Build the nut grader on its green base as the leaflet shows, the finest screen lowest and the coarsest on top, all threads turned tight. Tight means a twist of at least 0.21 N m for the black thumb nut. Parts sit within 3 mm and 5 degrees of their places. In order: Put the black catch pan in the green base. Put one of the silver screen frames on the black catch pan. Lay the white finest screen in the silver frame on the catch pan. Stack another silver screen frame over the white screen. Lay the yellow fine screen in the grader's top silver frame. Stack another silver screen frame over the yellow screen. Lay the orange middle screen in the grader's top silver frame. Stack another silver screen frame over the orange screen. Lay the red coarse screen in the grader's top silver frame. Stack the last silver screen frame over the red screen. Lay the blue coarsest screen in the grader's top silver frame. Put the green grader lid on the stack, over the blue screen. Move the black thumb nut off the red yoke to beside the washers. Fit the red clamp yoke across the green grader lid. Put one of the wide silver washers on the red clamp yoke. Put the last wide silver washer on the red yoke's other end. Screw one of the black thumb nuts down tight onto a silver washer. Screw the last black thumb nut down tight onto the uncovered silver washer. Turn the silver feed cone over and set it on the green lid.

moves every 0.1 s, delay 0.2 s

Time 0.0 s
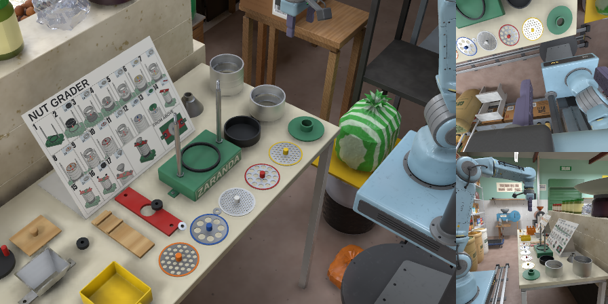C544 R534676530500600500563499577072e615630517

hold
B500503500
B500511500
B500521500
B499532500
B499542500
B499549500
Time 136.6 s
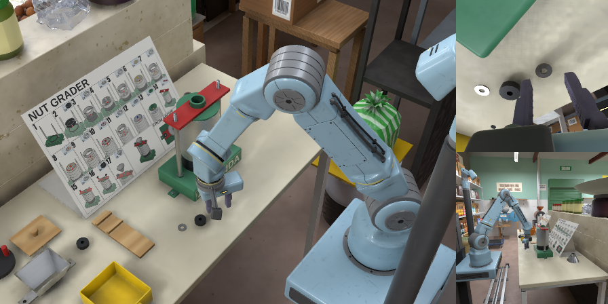C544 R487768473500600500593500537038e526648450

R500505502
R500505502
R500506501
R500506500
R500504500
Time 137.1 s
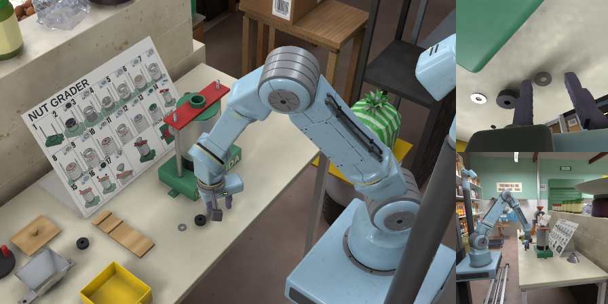C544 R487770474500600500593500537038e524650452

R500500500
hold
hold
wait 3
R501500501500500500491
R503500501500500500462
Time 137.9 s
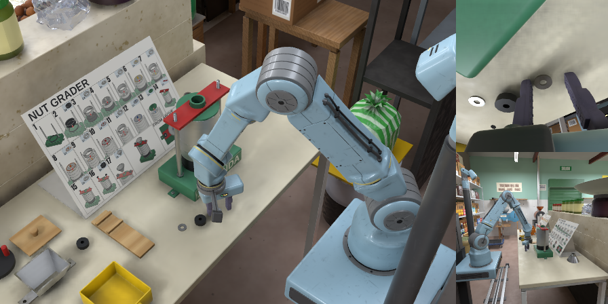C544 R487771474500600500593500537038e524650452

hold
hold
hold
R500499500
R500494500
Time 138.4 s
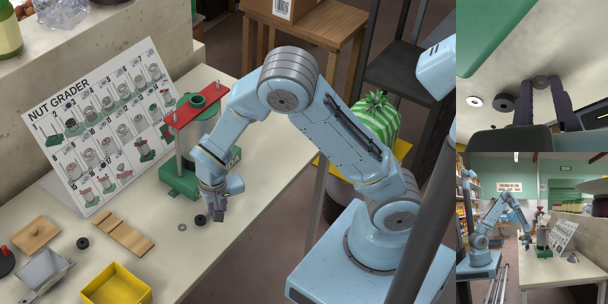C544 R488771475500600500593500537021e524650452

R500486500
R499475501
R497464503
R494455505
R492450507
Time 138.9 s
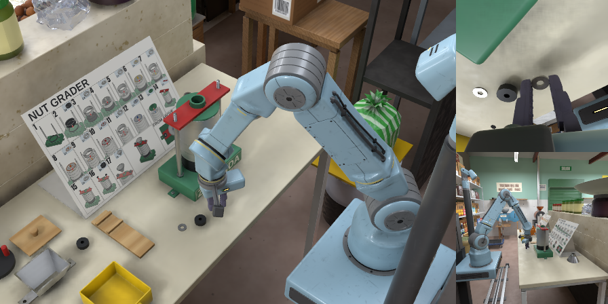C544 R488763475500600500593500537020e531645450

R490448509
R489448510
R489448510
R489448510
R488448510
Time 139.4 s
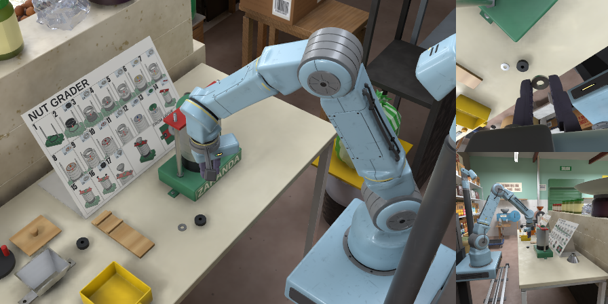C544 R483735479500600500593500537020e545637450

R487449510
R483451514
R479456519
R472470525
R468483527
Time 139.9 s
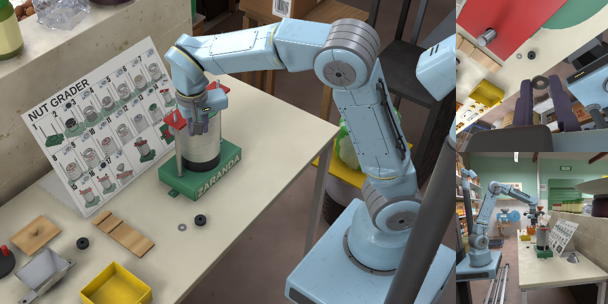C544 R476707486500600500593500537020e546636452

R474498522
R485509513500499501500
R493509506
R497505502
hold
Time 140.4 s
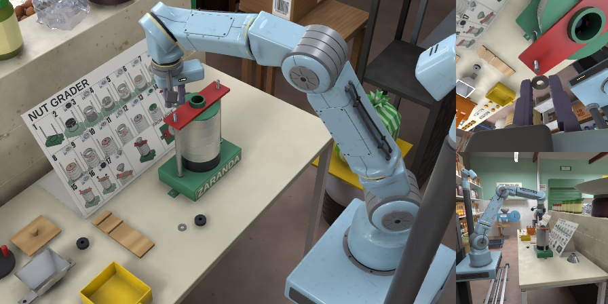C544 R464702497500600500593500538020e535643457

hold
hold
R500502500
R501504499
R501505498
R501504497
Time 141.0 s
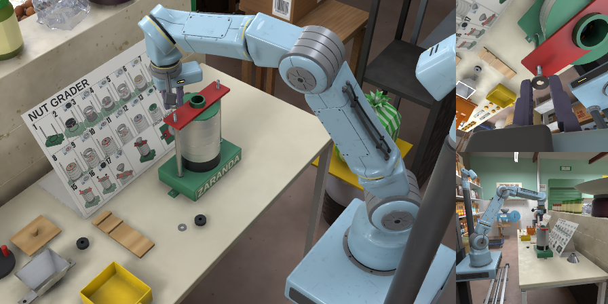C544 R464704497500600500593500538020e535643457

R500505497
R501505498
R501506499
R500505500e497501496
R500506500
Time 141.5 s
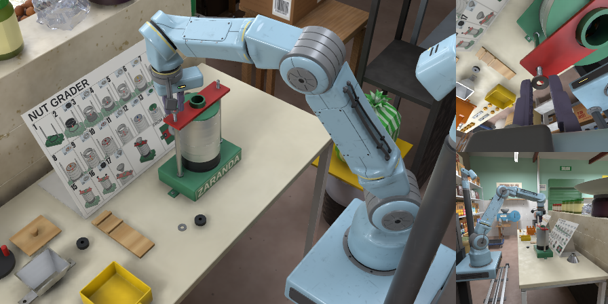C544 R464706496500600500593500538020e535642457

R500506499
R500505500
R500505500
R500506500
R500506500
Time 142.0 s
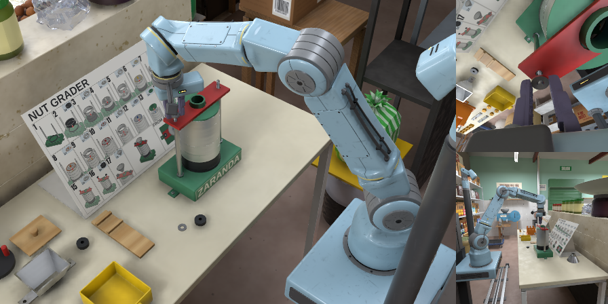C544 R464709496500600500593500538020e534643456

R500505500
R500505500
R500505500
R500504500
hold
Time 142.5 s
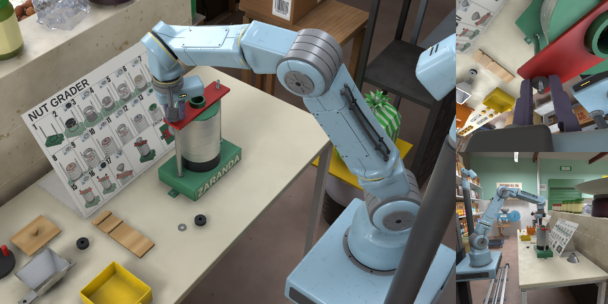C544 R464712496500600500593500538020e533643456

hold
R500501500500500500510
R500501500500500500509
hold
hold
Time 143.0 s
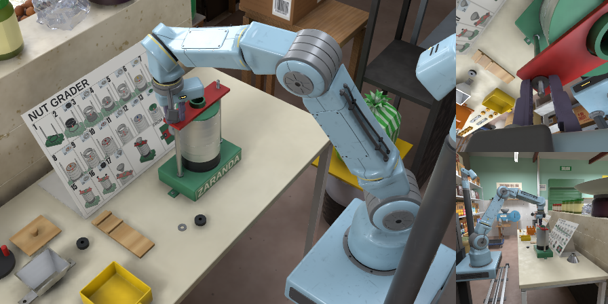C544 R464713496500600500593500538027e533643456

R500499501
R499493500
R498485498
R499479495
R500479489500499500509
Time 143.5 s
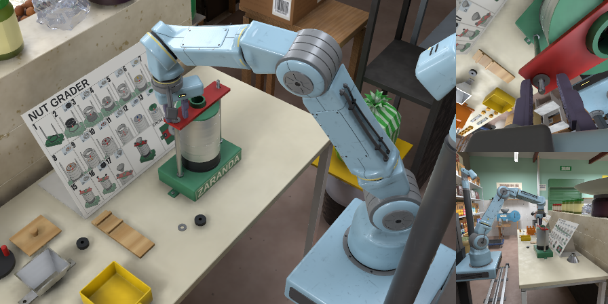C544 R464710495500600500593500538030e534643456

R503490474500495500500
R505506461500490500500
R505524460500486500500
R504538466500484500500
R504547474500483500500
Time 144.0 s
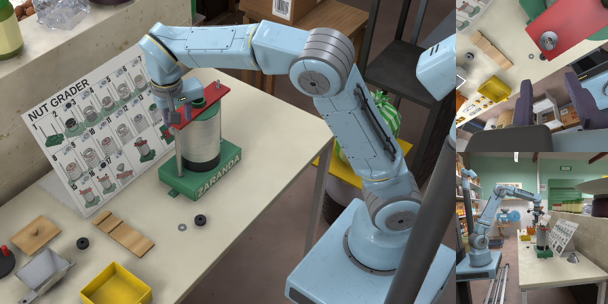C544 R465709481500600500587500550039e539640450

R504551479500483500500
R503552481500482500500
R502552480500481500500
R503551479500482500500
R503550479500484500500
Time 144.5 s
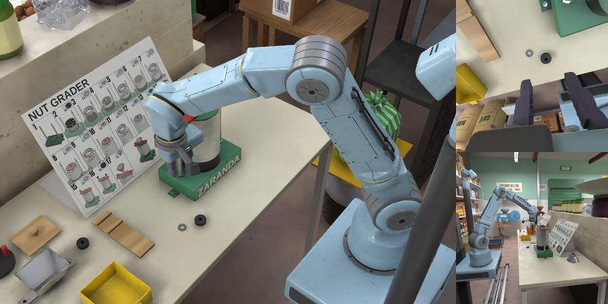C544 R467737468500600500565500576039e534643448

R502550481500489500500
R502548484500494500500
R501538490e481516493
R501526495
R500512498
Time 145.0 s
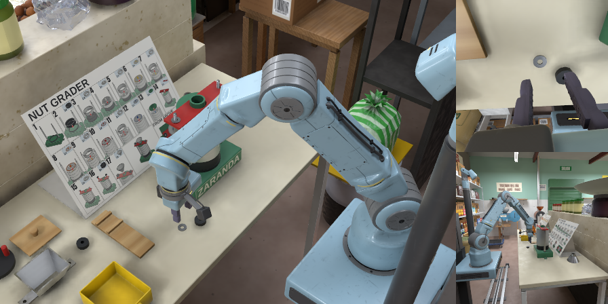C544 R468763459500600500550500587039e522652446

R500503500
hold
hold
R500500501
R500502501
R500505502
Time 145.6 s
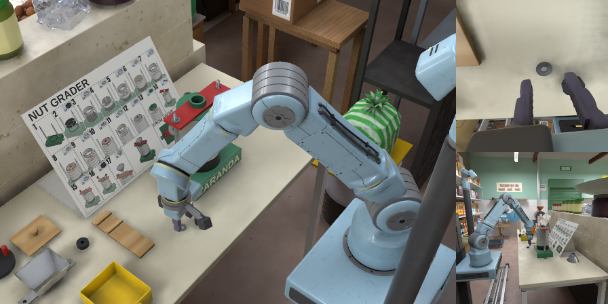C544 R468766459500600500550500587039e520653445

R499506502
R499505502
R499505501
R500505501
R500505502
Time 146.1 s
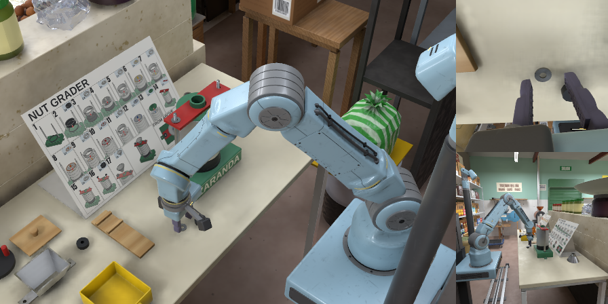C544 R467769460500600500550500587039e518655446

R500505502
R499506501
R500505500
R500503500
R500500500
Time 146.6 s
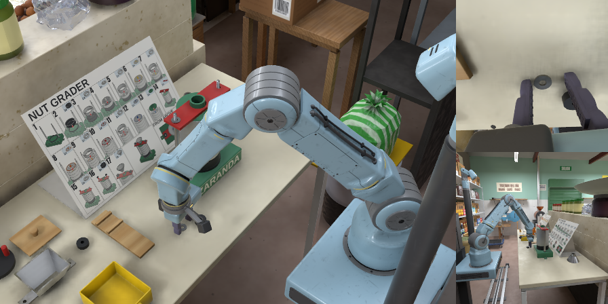C544 R467771460500600500550500587039e517656446

hold
hold
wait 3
R501500501500500500491
R502500502500500500462
hold
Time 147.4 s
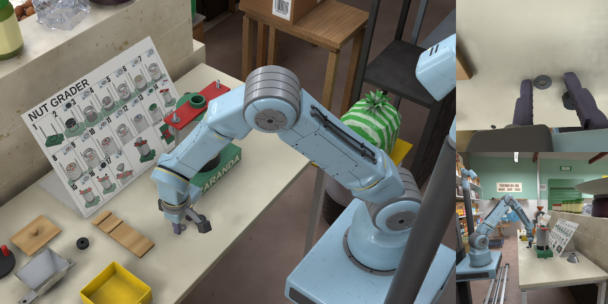C544 R467771460500600500550500587038e517656447

hold
hold
hold
hold
hold
